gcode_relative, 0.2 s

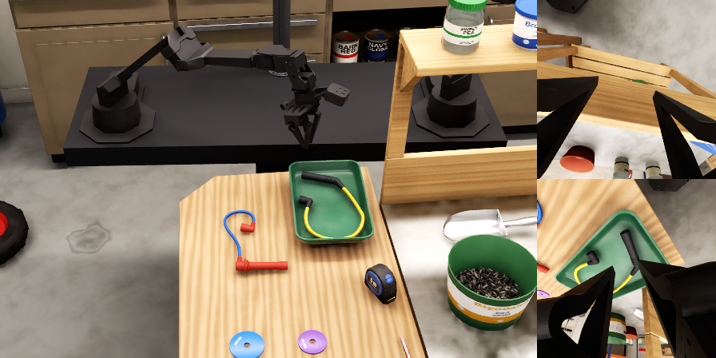R 371 46 991, 22 15 -96, -91 40 -14, 28. L 343 696 1018, 1 -2 -100, -3 100 -2, 66. Camera 1769 -62 2052, -77 1 -64, 2 100 -1

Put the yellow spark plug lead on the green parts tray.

T1 G91 G1 X-4.6 Y-6.6 Z22.3 A0.1 B0.0 C-0.1 S28.1
